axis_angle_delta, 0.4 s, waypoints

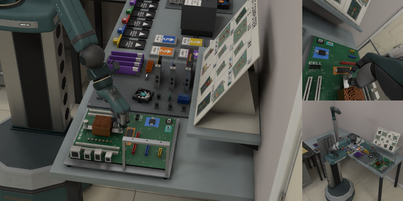R 496 534 57, 0 0 -100, 65 76 0, 0, tips 8 36 124, 17 57 125, 7 44 70. Base. Camera 1637 797 1040, -79 -11 -60, -16 99 2

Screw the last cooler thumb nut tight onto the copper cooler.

position: 0.0 -0.1 0.1; gripper: 0.9; thumb: 0.5 -0.7 0.1; index: 0.1 0.6 0.0; middle: 0.0 0.0 -0.1
base: 0.0 0.0 0.0
